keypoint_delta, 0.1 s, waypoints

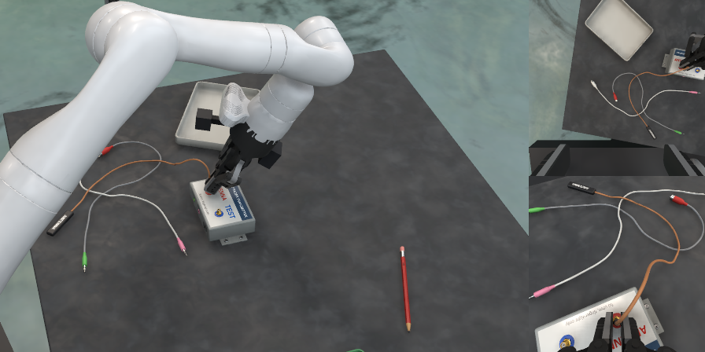R -42 993 1087, -50 87 2, 6 1 100, 8. L -230 723 1221, 0 100 0, 51 0 -86, 85. Camera 1903, 3 67 74, 100 -4 0

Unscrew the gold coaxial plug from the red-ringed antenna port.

R497500525514500464496500453 L500500500
